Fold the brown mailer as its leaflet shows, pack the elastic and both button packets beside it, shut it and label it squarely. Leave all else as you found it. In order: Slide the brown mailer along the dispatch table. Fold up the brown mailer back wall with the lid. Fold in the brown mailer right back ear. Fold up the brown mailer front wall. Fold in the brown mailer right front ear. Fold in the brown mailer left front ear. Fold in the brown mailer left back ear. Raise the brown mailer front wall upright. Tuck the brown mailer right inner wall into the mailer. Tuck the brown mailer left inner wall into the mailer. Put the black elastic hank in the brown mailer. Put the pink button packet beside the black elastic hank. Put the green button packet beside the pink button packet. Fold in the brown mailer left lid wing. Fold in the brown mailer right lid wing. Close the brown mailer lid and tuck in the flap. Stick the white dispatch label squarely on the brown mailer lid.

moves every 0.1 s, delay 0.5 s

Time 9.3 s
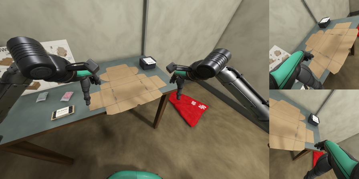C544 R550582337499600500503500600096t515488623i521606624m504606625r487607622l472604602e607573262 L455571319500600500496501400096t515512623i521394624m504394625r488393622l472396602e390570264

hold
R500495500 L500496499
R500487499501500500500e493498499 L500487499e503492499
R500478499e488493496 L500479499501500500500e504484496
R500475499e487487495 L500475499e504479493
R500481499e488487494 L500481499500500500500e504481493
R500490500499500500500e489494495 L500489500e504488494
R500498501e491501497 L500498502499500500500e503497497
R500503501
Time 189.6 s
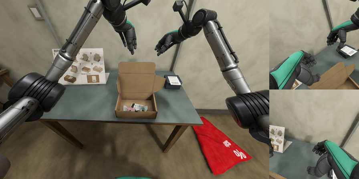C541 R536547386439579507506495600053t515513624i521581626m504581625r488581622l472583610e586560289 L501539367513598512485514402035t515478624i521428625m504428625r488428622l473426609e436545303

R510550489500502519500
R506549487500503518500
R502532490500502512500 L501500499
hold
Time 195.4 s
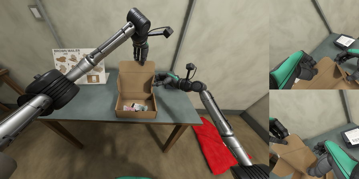C541 R529582364407535514516504599056t515510624i521580626m504580625r488581622l472583610e588596256 L510557370500600506481506402000t515460624i522446625m504449625r487451621l472450609e441547303

R489500502t500505499i500496499m500498499r500499500l500493500
R491500502t502518497i499490498m500496499r500497499l500493500
R494500503t503531492i499485495m501493497r500495499
R497500504t504529491i499484495m501492497l500499500
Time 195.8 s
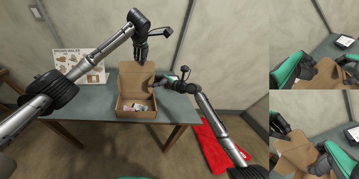C541 R522584363407535514516504599043t515516624i521574626m504574626r488574622l473578610e586598256 L510557370500600506481506402000t515460624i521446625m504449625r487451621l472450609e441547303

R498500503t502521493i500480494m500488497r500496499l500497499
R499500503t500510497i500481495m500488498r500497499l500498500
R500500503i500483495m500490498r500497500l500498500
R499500503t500509498i499483495m500490498l500498500
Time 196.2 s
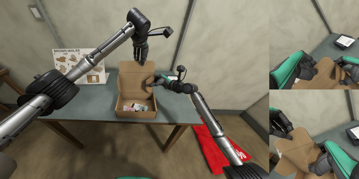C541 R519584364408535514516504599024t516530622i521568625m504570624r488571621l472572610e584598257 L510557370500600506481506402000t515460624i521446625m504449625r487451621l472450609e441547303

R499500503t500511496i499483494m500490497r500498500
R499500503t500513496i499482494m501490497r500498500l500498500
Rt500515494i499482493m501490496r500498500
Ri498482493m501490496r500498500l500498500
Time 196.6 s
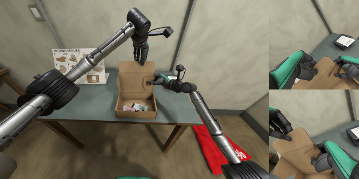C541 R519584366407535514516504599003t517542619i521560623m504561623r488566620l473569609e583598258 L510557370500600506481506402000t515460624i521447625m504449625r487451621l472450610e441547303

R498500501t500517493i498482492m500489495r500498500
hold
Ri500482492r500498500l500498500
L500506500500500500500
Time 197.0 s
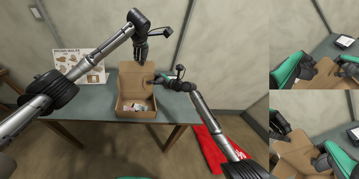C541 R520584367407535514516504599003t517540621i521558624m504558624r488563621l472566609e583598259 L510557370500600506481506402000t515460624i521446625m504449625r487451621l472450609e440547303

L500506495506500500500
Rt499517493i496483493r500498500l500498500 L499506489513500500500
R497500500 L499507484516500499500
L499509483516500499500
Rt500518492i497483492r500497499l500498500 L500512484516500500500e479514493
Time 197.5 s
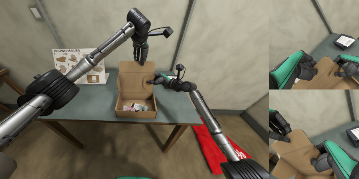C541 R520584367407535514516504599002t517540621i524557624m504558624r488561621l472564609e583597259 L510557370500600506481506402000t515460624i521446625m504449625r487451621l472450609e440547303

L500514485516500500500
L499516486516500499500
L499518487514500499500
L500517493508500500500
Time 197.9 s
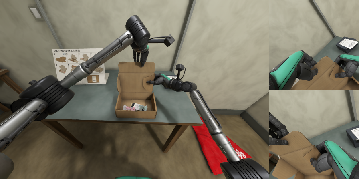C541 R520584367407535514516504599003t516539621i522556625m503557624r488560621l472562609e583598259 L510557365501596527481527406000t515460623i522446625m504449625r487451621l472450609e433552302

L500515499
Rt503520492m501491496l501497499
hold
hold
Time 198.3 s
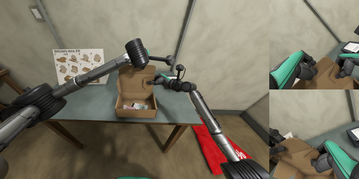C541 R520584367407535514516503599003t513537621i517555624m503557624r488559621l472562609e583598260 L510558360502587550481550415000t515459623i522446625m504448625r487450621l472450609e426557299

Rr500497499l500499500 Lt502482493r501502499
L500510503499500500500
L500510503498498500500t501487495i499507497m500504498r501501500
L500508503495493497500t500496499i500502500m500501500r500501500
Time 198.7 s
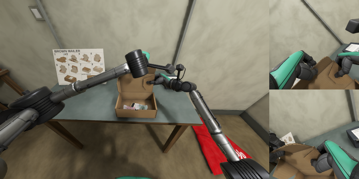C541 R520584367407535514516503599003t514538621i517555624m504557624r488559621l472561609e583598260 L510559359502585553481552417000t515459623i522446625m504448625r487451621l473451609e425558298

L500506504492489494500t500501500i500499500m500499500r499500500l500499500
L500502503491490495500t500501500i500499500m500499500r499499499l500498500
L500496502491493497500t500501500i500498500m500499500r500499499l499498500
Rt503519493i503484493m501492496l499498500 L498488501491497499500t500502500i500497500m500498500r500499499l499498500
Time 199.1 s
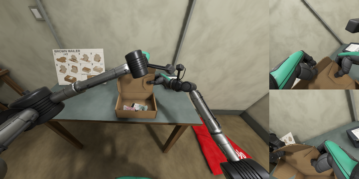C541 R520584367407535514516503599003t514538621i517555624m504557624r487559621l471561609e583598260 L510559359502585553482552417000t515459623i521446625m504448625r487450621l473451609e425559299

L497481502490499500500t500506500i500494500m500492500r500494500l500493500
L496477508489500500500t500513500i500489500m500486499r501487499l501483499e509480506
Rt502520492i500487494r501497499l500496499 L495476516489500500500t500517500i500485500m500486499r500477499l501479500
L495479525488500501500t500519500i500482500m500484500r502482499l501478500
